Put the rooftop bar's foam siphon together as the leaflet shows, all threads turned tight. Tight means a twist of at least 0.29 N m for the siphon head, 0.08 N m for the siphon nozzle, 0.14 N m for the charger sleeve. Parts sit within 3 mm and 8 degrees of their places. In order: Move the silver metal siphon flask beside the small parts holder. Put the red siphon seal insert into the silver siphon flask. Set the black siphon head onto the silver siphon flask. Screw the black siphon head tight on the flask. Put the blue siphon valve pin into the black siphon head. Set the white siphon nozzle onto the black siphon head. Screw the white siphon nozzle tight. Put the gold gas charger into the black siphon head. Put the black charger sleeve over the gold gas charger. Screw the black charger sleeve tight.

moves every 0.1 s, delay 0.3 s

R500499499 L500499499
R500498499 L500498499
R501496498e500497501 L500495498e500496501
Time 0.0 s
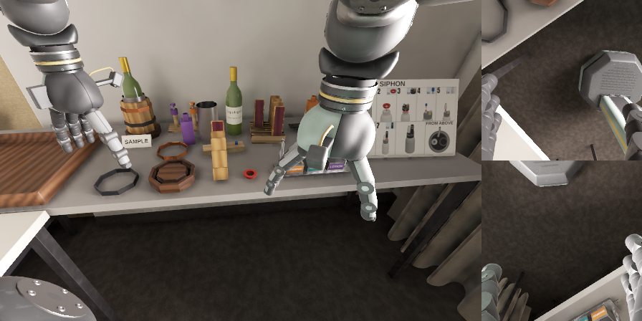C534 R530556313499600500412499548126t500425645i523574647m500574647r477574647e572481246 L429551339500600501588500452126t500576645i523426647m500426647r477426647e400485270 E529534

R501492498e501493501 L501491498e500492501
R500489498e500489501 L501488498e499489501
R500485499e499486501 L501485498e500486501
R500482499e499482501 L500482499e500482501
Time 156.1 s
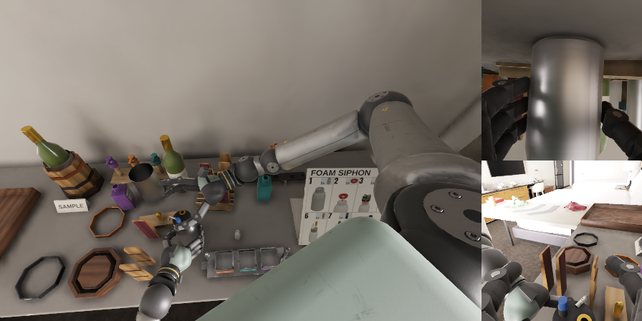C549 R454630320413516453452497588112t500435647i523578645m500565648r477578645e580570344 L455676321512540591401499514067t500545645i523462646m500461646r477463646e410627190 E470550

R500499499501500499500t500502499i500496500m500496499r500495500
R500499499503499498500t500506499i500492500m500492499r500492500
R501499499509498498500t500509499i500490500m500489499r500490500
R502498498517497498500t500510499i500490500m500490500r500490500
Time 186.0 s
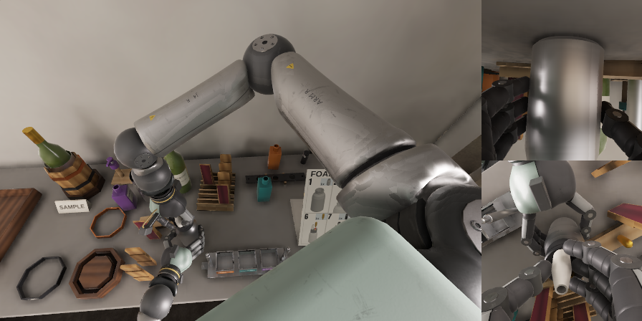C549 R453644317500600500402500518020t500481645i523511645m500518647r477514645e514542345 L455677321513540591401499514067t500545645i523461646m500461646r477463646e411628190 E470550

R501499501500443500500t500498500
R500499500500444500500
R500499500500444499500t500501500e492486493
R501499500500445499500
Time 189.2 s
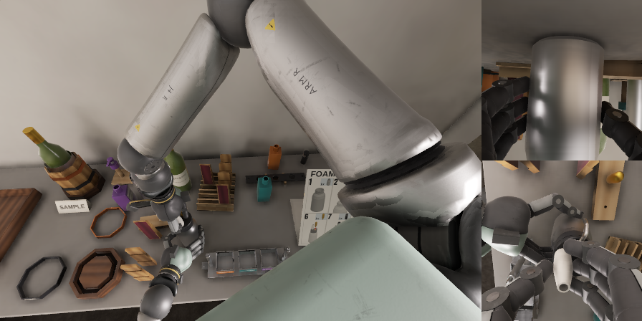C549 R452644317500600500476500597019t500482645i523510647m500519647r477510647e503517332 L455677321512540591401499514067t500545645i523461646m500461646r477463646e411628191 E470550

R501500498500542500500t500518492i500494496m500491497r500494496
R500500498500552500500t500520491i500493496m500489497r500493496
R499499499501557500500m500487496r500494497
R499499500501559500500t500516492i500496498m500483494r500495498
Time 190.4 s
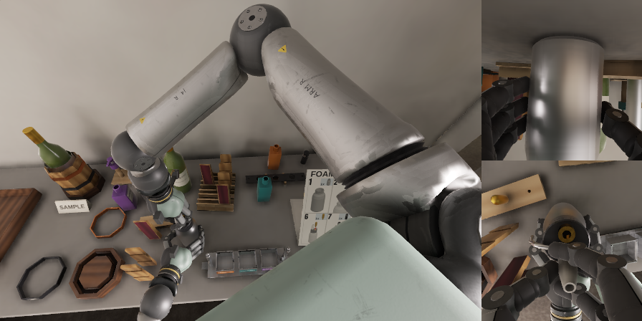C549 R451644318501600500596499472014t500490643i523496642m500522647r477496642e510534342 L455677321512540591401499514067t500545645i523461646m500461646r477463646e411628190 E470550

R503500500501558501500
R503500500501558501500
R502500500501552500500e501503501
R502500499500544500500e499495499
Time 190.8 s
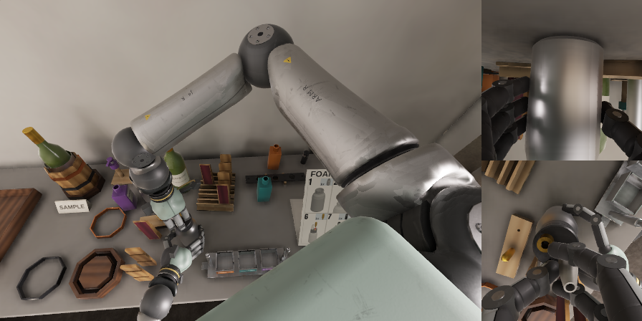C549 R452644318500600500540499408014t500490643i523496642m500522647r477495642e513541344 L455677321513539591401499514067t500545645i523461646m500461646r477463646e411628190 E470550

R502500498501538500500
R502500498501533500500
R501500499501530501500e500499500
R501500499501528501500e499495499
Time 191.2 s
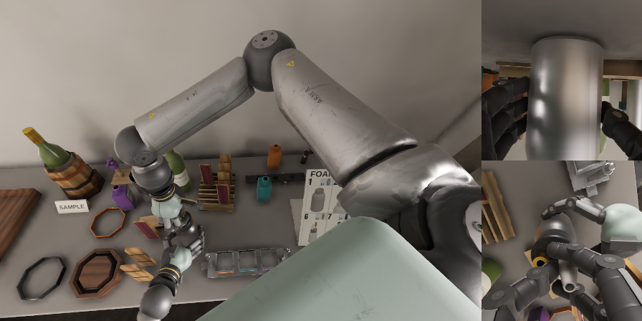C549 R453644318500600499467499406014t500490643i523495642m500522647r477495642e514542345 L455677321513539591401500514067t500545645i523461646m500461646r477463646e411628191 E470550

R501500498500525500500
R501500498500521500500
R500500499500516500500
R500500499500510500500t500515493m500476491
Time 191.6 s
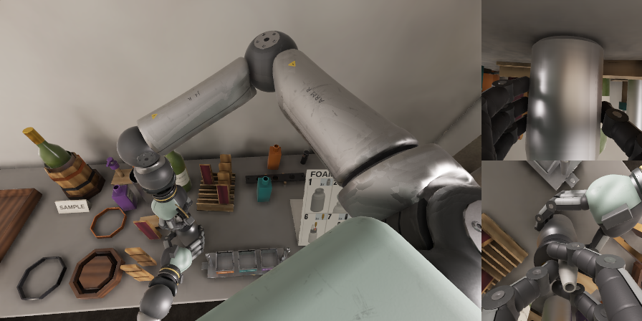C549 R453644318500600500430500429014t500490643i523495642m500522647r477495642e515542345 L455677321513539591401500514067t500545645i523461646m500461646r477463646e410628191 E470550

R500500499501505500500
R500500499501502500500
hold
hold
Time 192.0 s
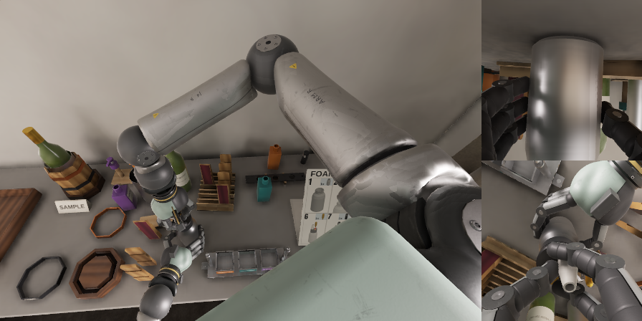C549 R454644318500600499416499446014t500489643i523495642m500521647r477495642e515544346 L455677321513539591401500514067t500545645i523461646m500461646r477463646e410628191 E470550

R500500499500509500500e498495499
R500500499500519500500e494490496
R500500499501523500500
R500499499501522500500
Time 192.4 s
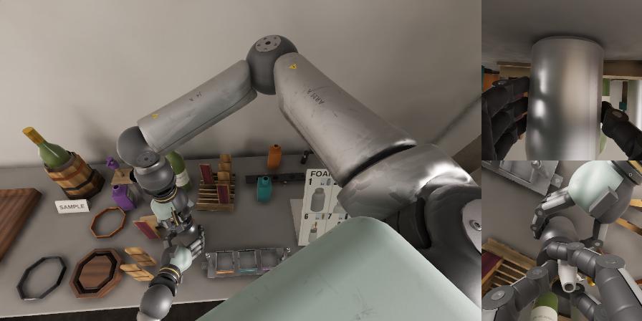C549 R454644318500600500415500448014t500489644i523495642m500521647r477495642e515543345 L455677321513539591401500514067t500545645i523461646m500461646r477463646e410628191 E470550

R500500499500514500500
hold
hold
Rt500512495m500482494r500499500
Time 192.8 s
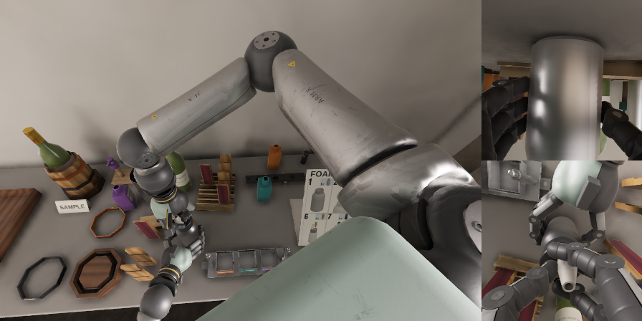C549 R454645318500600500403500477014t500489644i523495642m500521647r477495642e515543345 L455677321513539591401500514067t500545645i523461646m500461646r477463646e410628191 E470550

Rt500504499m500494499r500499500
Rt500499500m500501500r500501500
Ri500501500
Rt500500499i500502500r500502500
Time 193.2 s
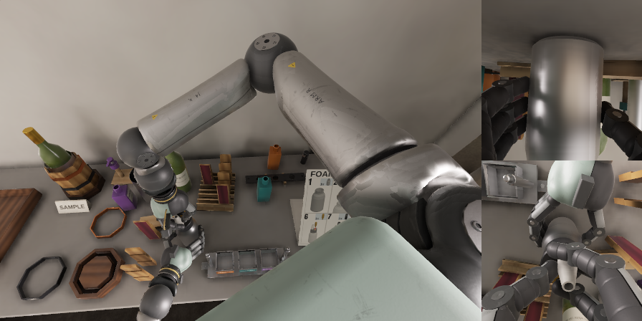C549 R454645318500600500402500479014t500489644i523495642m500521647r477495642e515543345 L455677321513540591401500515067t500545645i523461646m500461646r477463646e410628191 E470550

Rt500500499m500501499r500502500
Rt500498500i500504501m500503500r500504501
Rt500493500i500512502m500506500r500512502
Rt500487501i500521504m500508500r500521504
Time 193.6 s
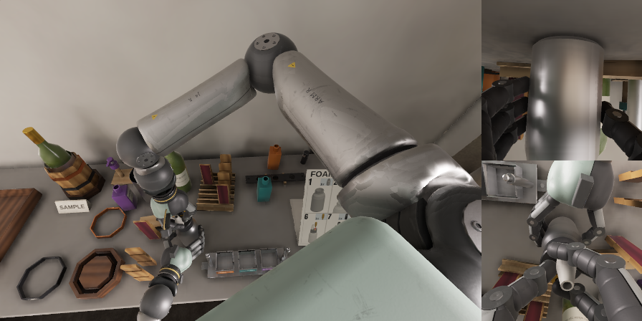C549 R454645318500600500402500479018t500486644i523496641m500522647r477496642e514543345 L455677321513540591401499514067t500545645i523461646m500461646r477463646e411628191 E470550

Rt500486500i500522503r500522503
R501499499t500492501i500517503r500517503
Rt500498500m500500499r500510501
R501497500m500498500r500505501
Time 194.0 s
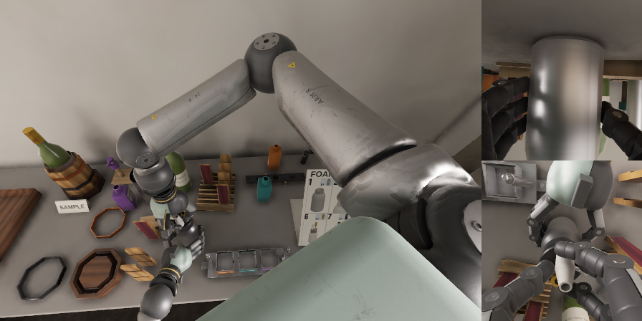C549 R454645317500600500402500479032t500479645i523510644m500529647r477509645e515543345 L455677321512540591401499514067t500545645i523461646m500461646r477463646e411628191 E470550

R499489501500497500500m500497500
R496482502501492500500i500501500m500497500
R490482506501478500500m500497500e493481494
R484486510502463500500m500497500e488480491
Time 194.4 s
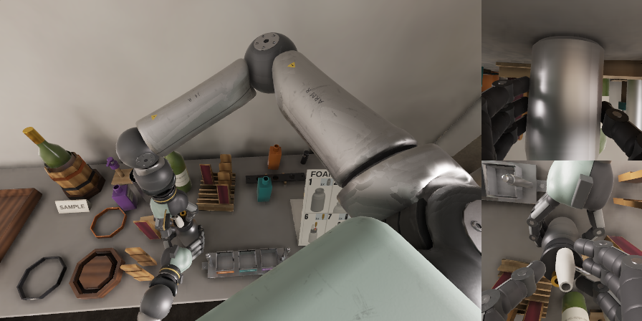C549 R453644318500600500402500478038t500474645i523522646m500530647r477522646e515541345 L455677321512540591401499514067t500545645i523461646m500461646r477463646e411628191 E470550

R478491513502455501500m500497500e486484490
R475496516502452502500m500497500e487488491
R476500516501451502500e489491492
R476502516501451503500e489493492
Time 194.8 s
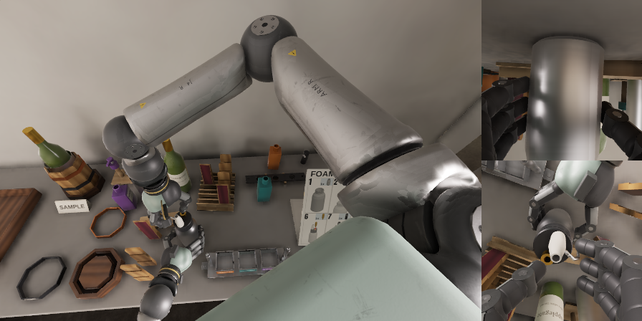C549 R448637321499600502419501441034t500474645i523523646m500526647r477523647e510533342 L455677321512540591401499514067t500545645i523461646m500461646r477463646e411628191 E470550

R476506516500450503500e488497492
R477509516500451503500e486499491
R479513514500450503500
R481517513499450503500
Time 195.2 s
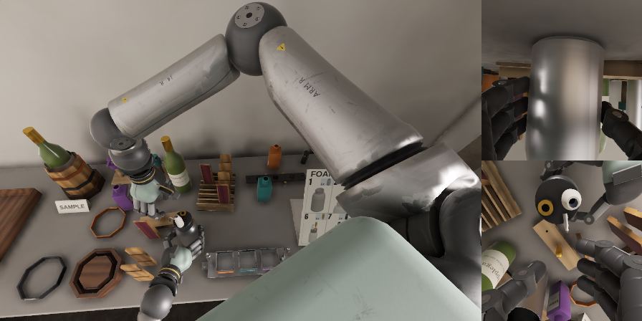C549 R436637328494600501480500402032t500474645i523523646m500524647r477523647e505530338 L455677321512540591401499514067t500545645i523461646m500461646r477463646e411628191 E470550

R485522511498451503500e484518493
R488526509498453503500e485530495
R492533506499465502500e487541496
R495538503499479501500e488544495
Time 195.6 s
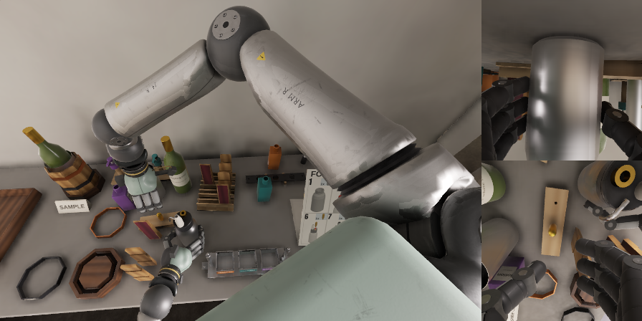C549 R427644335491599494553500415032t500474645i523523646m500524647r477523647e498534334 L455677321512540591401499514067t500545645i523461646m500461646r477463646e411628191 E470550

R499533501500490501500e493535496
R501524499e497525497
R502512499
R502504499500500500500
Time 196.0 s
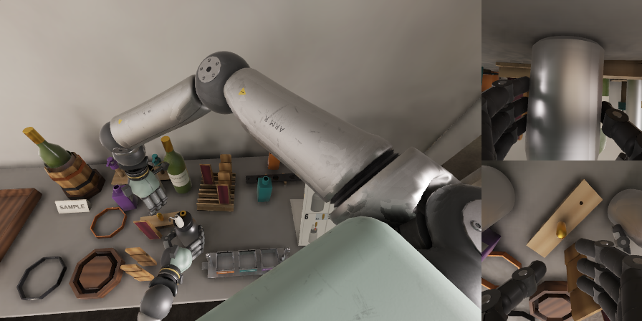C549 R423659337493599488585499447032t500474645i523523646m500524647r477523647e493550332 L455677321512540591401499514067t500545645i523461646m500461646r477463646e411628190 E470550

hold
hold
R502505500500499500500t500502500i500499500m500498500r500498500
R502513500500498500500i500499500m500499500r500499500
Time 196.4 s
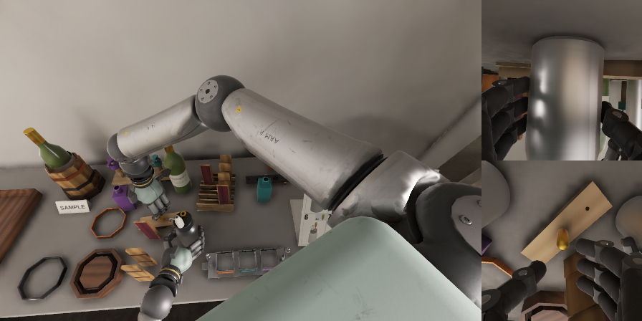C549 R423665337493599488585500448032t500474645i523523646m500524647r477523647e493555332 L455678321512540591401499514067t500545645i523461646m500461646r477463646e411628191 E470550

R502520499500497500500t500509498i500496500m500495499r500495499e496523495
R502524499500497500500t500502500i500499500m500498500r500499500
R502526499t500507498i500497499m500496499r500496499
R501522500t500498501i500500501m500501500r500501500e497523490
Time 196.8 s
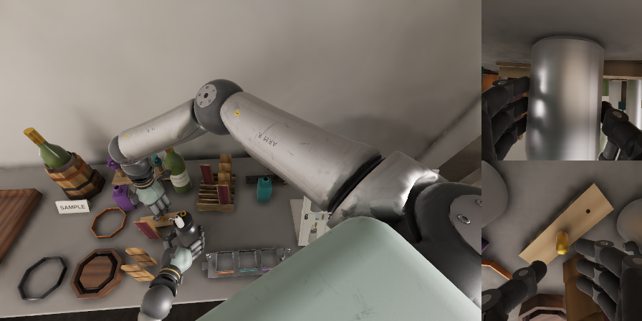C549 R423669337493599488586500450029t500476645i523522646m500523647r477522647e492559330 L455678321512540591401499514067t500545645i523461646m500461646r477463646e411628191 E470550

R502517499i500501501e498520492
R502511499t500497501m500501501
R501505500
R501502500
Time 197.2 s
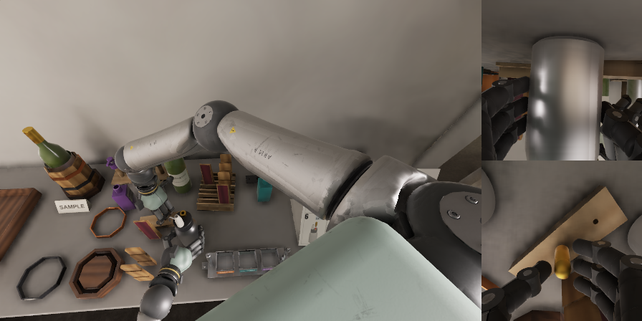C549 R424679337494599488587500451022t500480644i523520646m500520646r477520646e490568327 L455677321512540591401499514067t500545645i523461646m500461646r477463646e411628190 E470550

hold
hold
hold
R502499499t500503500i500496499m500496499r500498500
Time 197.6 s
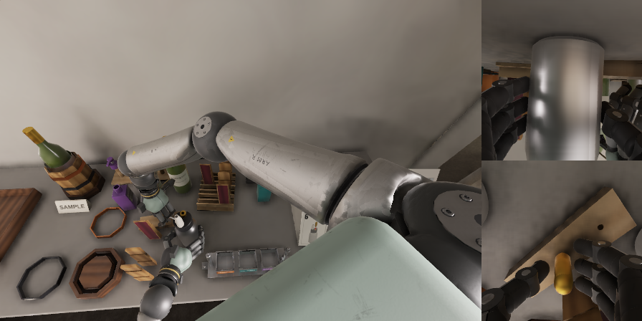C549 R423682337494599488587500451025t500478645i523521647m500521647r477521646e490570326 L455677321512540591401499514067t500545645i523461646m500461646r477463646e411628190 E470550

R503500499t500505500i500494499m500494499r500496500
Ri500494500m500494500
Rt500505500i500495500m500495500r500496500
Rt500504500r500496500
Rt500501500i500500499m500499500r500501501
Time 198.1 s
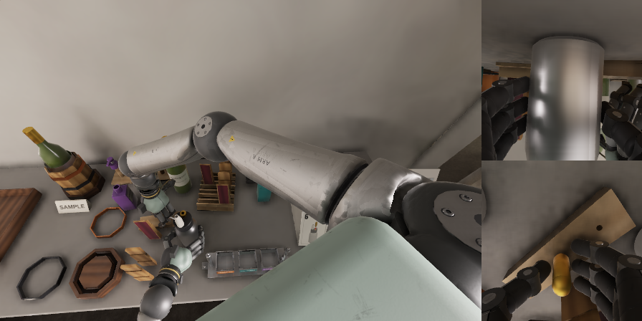C549 R424682337494599488587500451017t500481645i523517646m500516646r477518646e490570327 L455677321512540591401499514067t500545645i523461646m500461646r477463646e411628190 E470550

Rt500503499i500499500m500498499r500500499
Rt500505497i500498499m500496498r500499499
R502497500
R502486500t500506498i500497499m500495498r500498500
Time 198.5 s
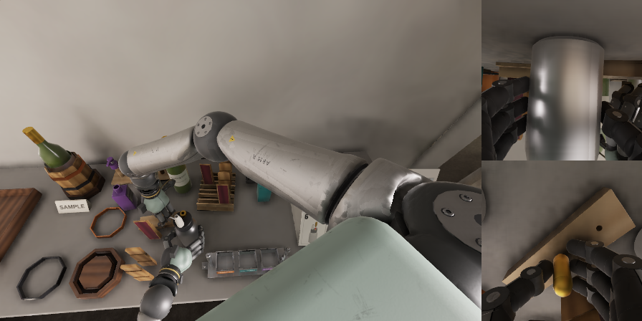C549 R424682337494599488587500451015t500483645i523514646m500516647r477516646e490570327 L455677321512540591401499514067t500545645i523461646m500461646r477463646e411628190 E470550

R501473500t500504499
R501460499i500499500m500494498
R502451499500502501500
R502449499500513500500
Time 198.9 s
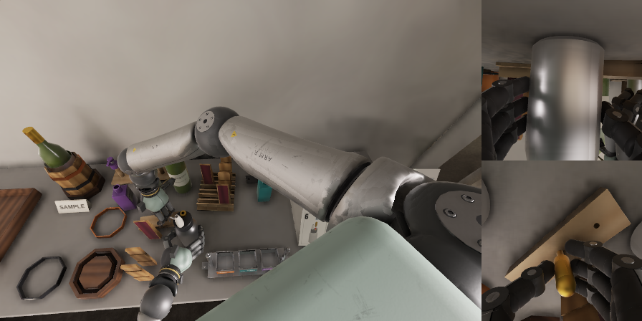C549 R424676337494599488587500451013t500485644i523512645m500516647r477514646e492565329 L455677321512540591401499514067t500545645i523461646m500461646r477463646e411628190 E470550

R502453499500525500500
R502461499500537500500
R503468499499546500500
R503471498499549500500
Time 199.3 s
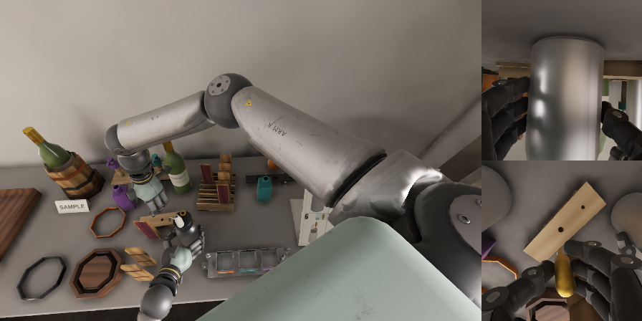C549 R424656337491599490576501435013t500484644i523512645m500516647r477514646e499553336 L455677321512540591401499514067t500545645i523461646m500461646r477463646e411628190 E470550

R504471497500550500500
R507472496500550500500e508488505 Le500500501
R510473495500550500500e505473502
R513475494500549500500e503471500
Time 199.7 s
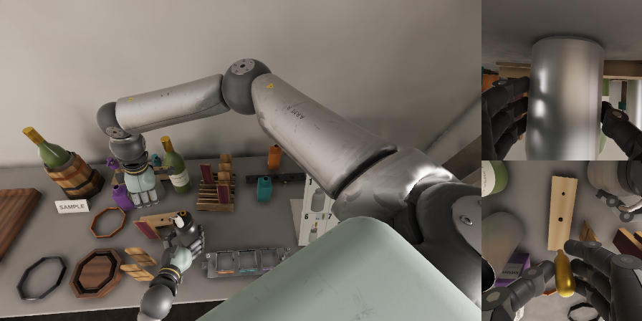C549 R425642336486599498515500401013t500484644i523512645m500516647r477514646e506551341 L455677321512540591401499514067t500545645i523461646m500461646r477463646e411628190 E470550

R518479492500550500500e502470498
R522486491500550500500e502472497
R525493490500550500500e502474496
R527499489500550500500e500478495
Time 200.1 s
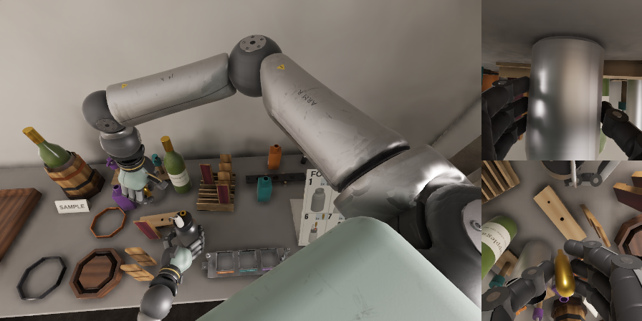C549 R430632334488599507443499418013t500484644i523512645m500516647r477514646e508539342 L455677321512540591401499514067t500545645i523461646m500461646r477463646e411628191 E470550

R526502489500550500500e498484495
R526505489500550500500e498493497
R526506490500549500500e498494497
R524507490500546500500e500499500
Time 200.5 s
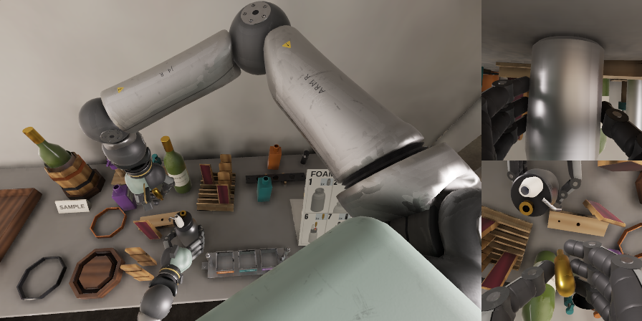C549 R441631330496599513402499478013t500485644i523512645m500516647r477514646e508529340 L455677321512540591401499514067t500545645i523461646m500461646r477463646e411628191 E470550

R520507491500541500500e502507503
R514507494500528500500
R509507497500514500500
R505504498500506500500
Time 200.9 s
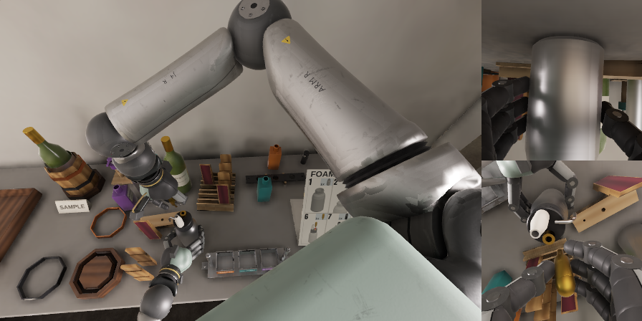C549 R451634326506599512411500545013t500485644i523512645m500516647r477514646e508529340 L455677321512540591401499514067t500545645i523461646m500461646r477463646e411628191 E470550

R503502499500503500500
R502501499500502500500
hold
hold
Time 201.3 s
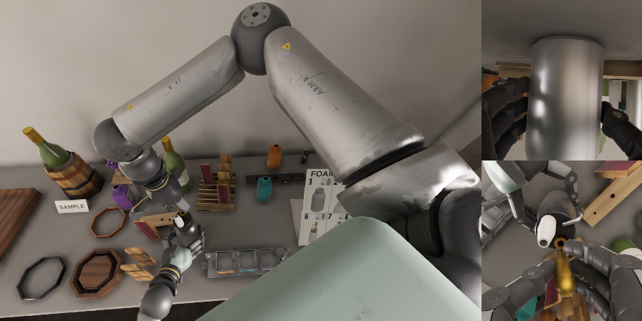C549 R454636325508599511418500557013t500485644i523512645m500516647r477514646e509531341 L455677321512540591401499514067t500545645i523461646m500461646r477463646e411628190 E470550

hold
R501501499501500502500
R501503498502500504500
R501504498503500505500
R501504498503500505500
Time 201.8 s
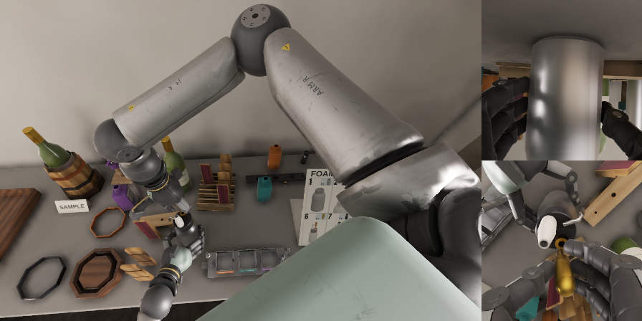C549 R454637325507599511419499558013t500485644i523512645m500516647r477514646e509532341 L455677321512540591401499514067t500545645i523461646m500461646r477463646e411628191 E470550

R501504498502499504500
R501504498501497502500
R501503499501493501500
R501502499500488500500
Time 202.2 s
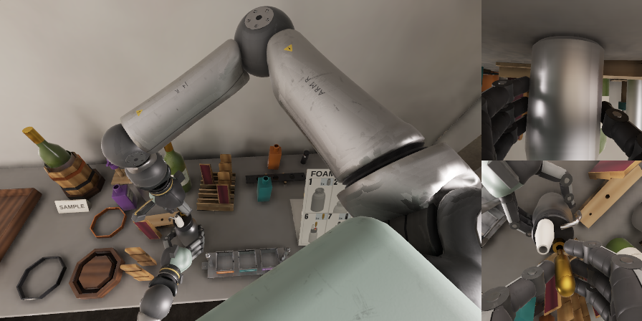C549 R453639324501599515419492558013t500485644i523512645m500516647r477514646e511533342 L455677321512540591401499514067t500545645i523461646m500461646r477463646e411628191 E470550

R502501500500485500500t500503499m500493498
R502500500500483500500e504495501
R502500499500483500500
R501500499500486500500
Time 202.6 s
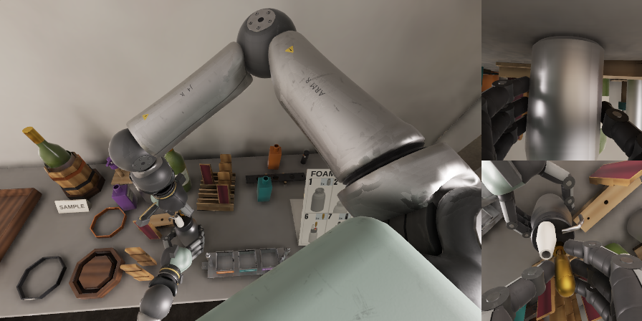C549 R453640324498599516412490546013t500485644i523512645m500516647r477514646e512533343 L455677321512540591401499514067t500545645i523461646m500461646r477463646e411628191 E470550

R501502499500491500500
R501503500500495500500
R501504500500497500500
R501504500
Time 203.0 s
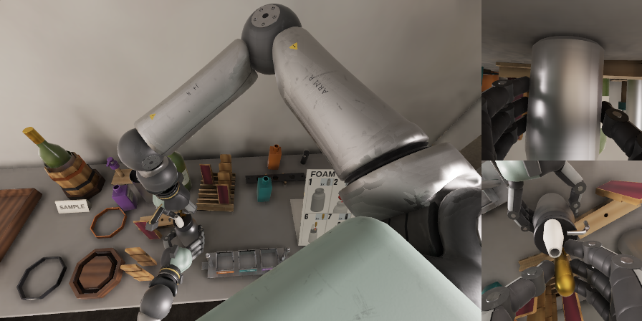C549 R453641324494599515404490525013t500484644i523512645m500516647r477514646e514532343 L455677321512540591401499514067t500545645i523461646m500461646r477463646e411628191 E470550

R501503499
R501502499
R501502499
hold
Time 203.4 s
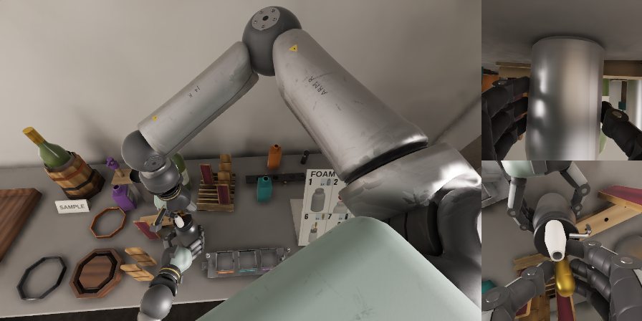C549 R454643325494599515403490522013t500484644i523512646m500516647r477514646e514533343 L455677321512540591401499514067t500545645i523461646m500461646r477463646e411628191 E470550

hold
Rt500502500i500499500m500495498
Rt500501500m500498500
Rt500499500i500501500m500501500
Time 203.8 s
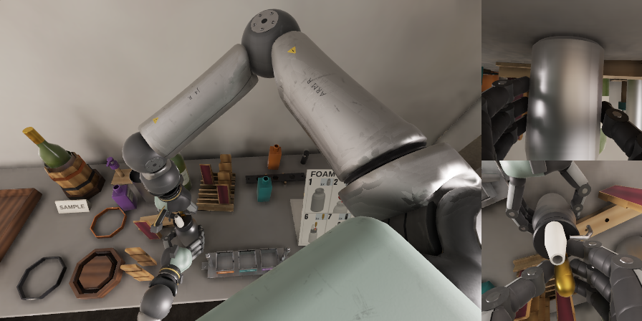C549 R454644325493599515403490522013t500484644i523512646m500515647r477514646e513534343 L455677321512540591401499514067t500545645i523461646m500461646r477463646e411628191 E470550

Rr500501500
Rt500499500i500502500m500501500r500502500
Rt500499500m500501500
Rt500497500i500503500m500503500r500504500
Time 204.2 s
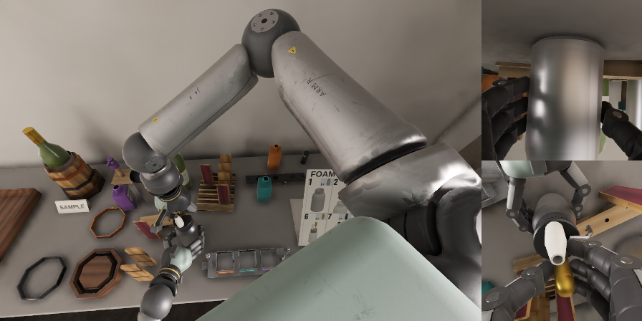C549 R454644325494599515403490522015t500483645i523512646m500516647r477514646e513534343 L455677321512540591401499514067t500545645i523461646m500461646r477463646e411628191 E470550

Rt500496500i500504500m500504500
Ri500505500r500504500
Rt500497500i500505500
Ri500504501r500502501
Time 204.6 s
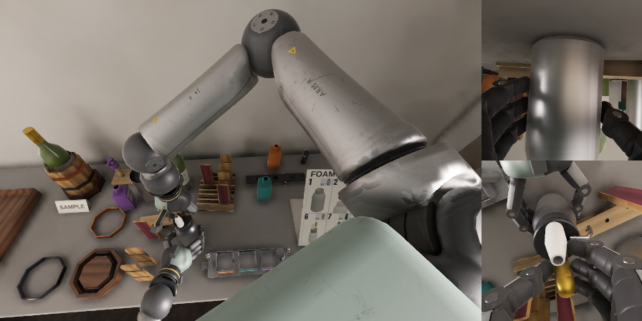C549 R454644324494599515403490522019t500482644i523515646m500518647r477517646e513534343 L455677321512540591401499514067t500545645i523461646m500461646r477463646e411628191 E470550

Rr500502501
R501497499t500498501i500503501m500501500r500503501
R501487499t500494500i500506500m500505499r500505500
R503476501t500493500i500506500m500506500r500506500
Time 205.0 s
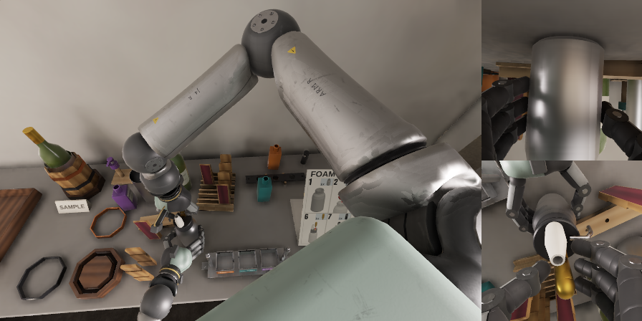C549 R454644324494599515403490522025t500478645i523520646m500521647r477520646e513534343 L455677321512540591401499514067t500545645i523461646m500461646r477463646e411628191 E470550

R512468508500499500500i500505500m500505500e519477502
R523467515500498499500e531475505
R536479524500496499500e543484509
R545495530499494499500e552495512
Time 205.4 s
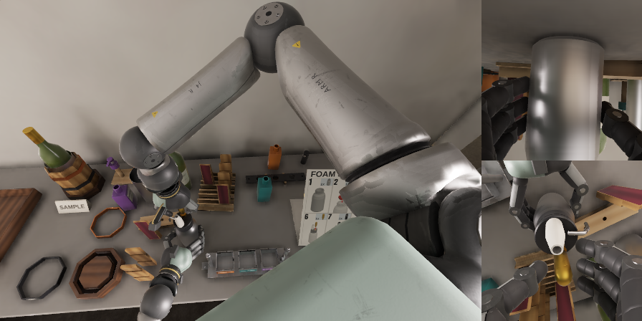C549 R455637325493599515403490521034t500474645i523525647m500525647r477525647e518528344 L455677321512540591401499514067t500545645i523461646m500461646r477463646e411628191 E470550

R549505533499493499500e555503511
R550509534500493499500e555506508
R549510533500493499500e553508504
R549510533500493498500e555514502
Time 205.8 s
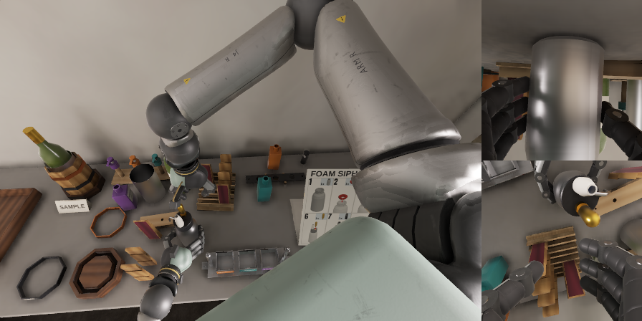C549 R471630337494599514401491514037t500471645i523527647m500527647r477527647e540524348 L455677321512540591401499514067t500545645i523461646m500461646r477463646e411628191 E470550

R548510533500493499500e556522499
R548511532500493499500e554524495
R548510533500493498500e549522492
R548510533500493498500e543517489
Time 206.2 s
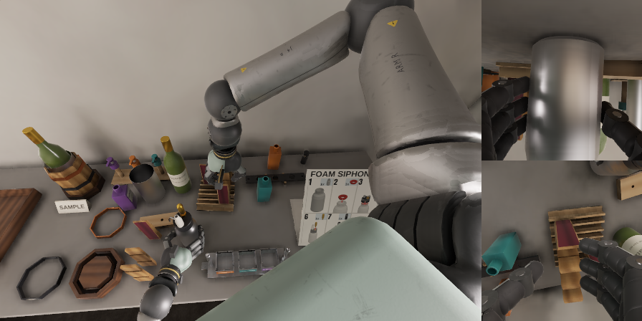C549 R492634352493599513400493504037t500471645i523527647m500527647r477527647e565530349 L455677321512540591401499514067t500545645i523461646m500461646r477463646e411628190 E470550

R547510533501493499500e541518486
R547510532501493499500e537518485
R549510533501493498500
R547509533501493499500
